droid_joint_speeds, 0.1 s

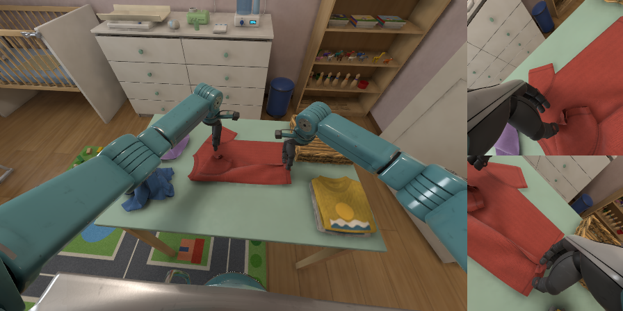R joints 63 26 -67 76 52 -81 45, 531 -156 841, -43 0 -90, 90 0 -43, 29, tips 15 25 124, 21 69 126, 4 69 125. L joints 64 2 -44 45 29 -83 32, 593 116 845, -43 1 -90, -90 -9 43, 34, tips 15 -22 124, 21 -71 125, 4 -71 125. Torso joints 326. Base. Camera 137 7 1374, 61 5 -79, 9 -100 0

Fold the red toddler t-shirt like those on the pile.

[-0.03, 0.15, 0.00, 0.37, -0.37, 0.21, 0.23, 0.69, 0.000, 0.000, 0.000, 0.000, 0.000, 0.000, 0.000, 0.000, 0.000, -0.15, 0.17, -0.05, 0.59, -0.30, 0.09, 0.40, 0.65, 0.000, 0.000, 0.000, 0.000, 0.000, 0.000, 0.000, 0.000, 0.000, 0.000, 0.000, 0.000, 0.00]
